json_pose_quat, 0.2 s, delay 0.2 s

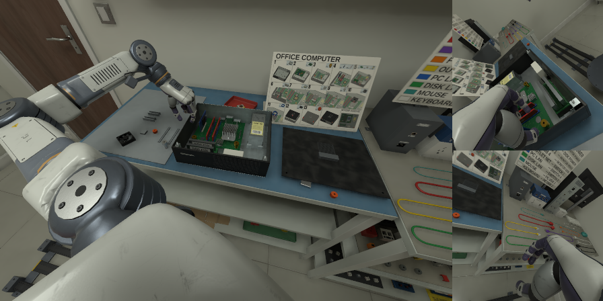R 423 -268 187, 0 0 -100, 100 0 0, 37, tips 15 20 124, 24 73 125, 6 73 125, -10 40 66, -22 39 60. L 348 511 134, 1 0 -100, -52 85 -1, 18, tips 15 -24 124, 16 -70 125, 6 -44 74, -10 -40 66, -22 -40 59. Base. Head 45 48. Camera 105 56 507, 47 48 -74, 71 -70 0
{"right": {"position": [0.423, -0.268, 0.187], "rotation": [0.001, -0.707, -0.707, 0.001], "gripper": 0.037, "thumb": [0.015, 0.020, 0.124], "index": [0.024, 0.073, 0.125], "middle": [0.006, 0.073, 0.125], "ring": [-0.010, 0.040, 0.066], "little": [-0.022, 0.039, 0.060]}, "left": {"position": [0.348, 0.511, 0.134], "rotation": [0.005, -0.272, 0.962, -0.002], "gripper": 0.018, "thumb": [0.015, -0.024, 0.124], "index": [0.016, -0.070, 0.125], "middle": [0.006, -0.044, 0.074], "ring": [-0.010, -0.040, 0.066], "little": [-0.022, -0.040, 0.059]}, "base": [0.000, 0.000, 0.000], "head": [0.789, 0.837]}

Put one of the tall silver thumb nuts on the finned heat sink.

{"right": {"position": [0.423, -0.268, 0.186], "rotation": [0.001, -0.707, -0.707, 0.002], "ring": [-0.010, 0.040, 0.065], "little": [-0.021, 0.039, 0.059]}, "left": {"position": [0.276, 0.550, 0.131], "rotation": [0.001, -0.265, 0.964, -0.001], "gripper": 0.009, "thumb": [0.015, -0.026, 0.124], "index": [0.015, -0.066, 0.125], "middle": [0.006, -0.044, 0.075], "ring": [-0.011, -0.040, 0.066], "little": [-0.021, -0.040, 0.059]}, "head": [0.787, 0.837]}
